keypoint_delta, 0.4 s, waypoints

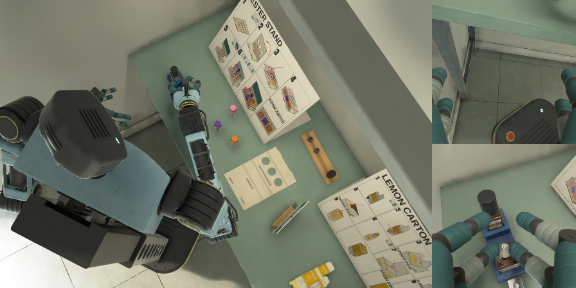R -103 1271 524, -17 58 80, 98 6 16, 25, tips 19 -21 131, 19 20 131, -19 12 130, -19 -12 131. L -342 1369 479, 72 64 26, 49 -21 -85, 112, tips 19 66 131, 19 -66 131, -19 -66 131, -19 66 131. Base. Camera 2177, 0 97 24, 100 0 0

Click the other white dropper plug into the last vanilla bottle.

R500494501488500498511502502t500495500i500506500m500514500r500486500 L500500500500500500500500500 B500500500
